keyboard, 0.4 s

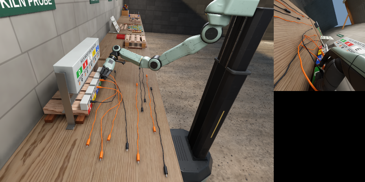R -219 552 1027, -45 86 -25, 5 -26 -96, 11, tips 22 35 129, 24 78 131, 8 52 89, -13 48 78. Base. Camera 622, 3 53 85, 100 -6 0

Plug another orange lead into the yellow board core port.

> d12 r14 w2 e2 thumb 0 2 0 index 0 -2 0
